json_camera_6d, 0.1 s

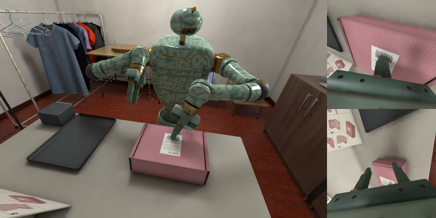R -139 -40 645, -15 98 -13, 11 14 98, 59. L 42 111 609, -45 85 28, 88 48 -2, 0. Base. Camera 1266, 4 -84 -54
{"right": {"position": [-0.139, -0.040, 0.645], "rotation": [-0.983, -0.129, 0.130, 0.111, 0.145, 0.983], "gripper": 0.059}, "left": {"position": [0.042, 0.111, 0.609], "rotation": [0.153, -0.233, 0.960, 0.879, 0.477, -0.024], "gripper": 0.000}, "base": [0.000, 0.000, 0.000]}

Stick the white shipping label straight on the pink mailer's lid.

{"right": {"position": [-0.139, -0.040, 0.645], "rotation": [-0.983, -0.130, 0.129, 0.110, 0.145, 0.983], "gripper": 0.059}, "left": {"position": [0.051, 0.081, 0.594], "rotation": [0.157, -0.245, 0.957, 0.895, 0.446, -0.032], "gripper": 0.040}, "base": [0.000, 0.000, 0.000]}
